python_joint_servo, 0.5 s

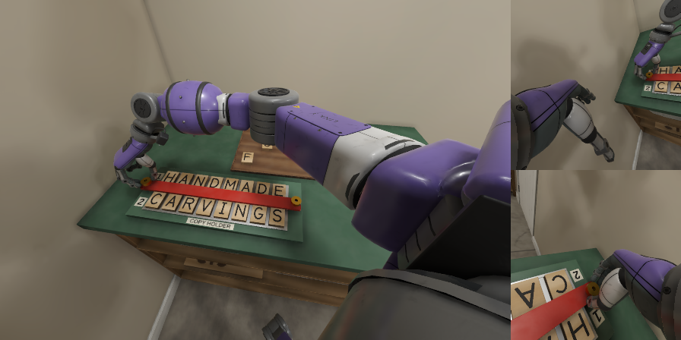R joints 106 21 -84 61 106 -58 -44, 612 -8 56, -1 1 -100, 24 97 0, 30, tips 15 24 124, 24 69 126, 6 69 125, -10 40 66. L joints 89 56 -30 132 66 -109 54, 445 221 247, 0 0 -100, -100 0 0, 96, tips 15 12 123, 21 -106 124, 4 -106 125, -13 -107 122. Torso joints 418. Base. Head -40 47. Camera 152 -51 448, 52 -44 -73, -64 -76 0
right.servo_j([1.851, 0.362, -1.472, 1.059, 1.844, -1.011, -0.776])
right.gripper.move(0.030)
right.move_thumb(0.015, 0.024, 0.124)
right.move_index(0.024, 0.069, 0.126)
right.move_middle(0.006, 0.069, 0.125)
right.move_ring(-0.010, 0.040, 0.066)
left.servo_j([1.557, 0.981, -0.526, 2.303, 1.154, -1.906, 0.940])
left.gripper.move(0.096)
left.move_thumb(0.015, 0.012, 0.123)
left.move_index(0.021, -0.106, 0.124)
left.move_middle(0.004, -0.106, 0.125)
left.move_ring(-0.013, -0.107, 0.122)
torso.move(0.418)
base.move(0.000, 0.000, 0.000)
head.move(-0.701, 0.822)

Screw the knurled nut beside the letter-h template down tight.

right.servo_j([1.846, 0.327, -1.450, 0.982, 1.893, -1.080, -0.918])
right.gripper.move(0.027)
right.move_thumb(0.015, 0.027, 0.124)
right.move_index(0.024, 0.066, 0.126)
right.move_middle(0.006, 0.067, 0.125)
right.move_ring(-0.010, 0.040, 0.065)
left.servo_j([1.558, 0.980, -0.526, 2.302, 1.156, -1.907, 0.940])
